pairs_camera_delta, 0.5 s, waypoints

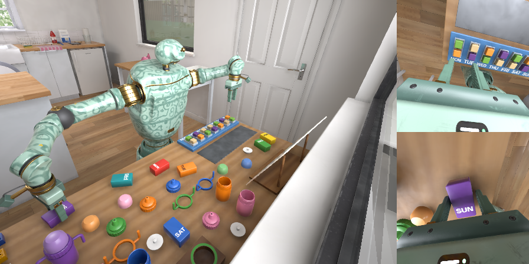R -479 275 653, -3 86 51, -88 -27 40, 57. L 207 -206 1192, -3 86 51, -67 36 -64, 39. Base. Camera 1411, 4 -86 -51

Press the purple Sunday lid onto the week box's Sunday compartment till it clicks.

R: position x=+1 y=-12 z=-7 grip=-23 | L: position x=-1 y=+1 z=+0 rotation rx=+0.3 ry=-0.1 rz=+0.2 | base forward=+0 left=+0 turn_left=+0.0
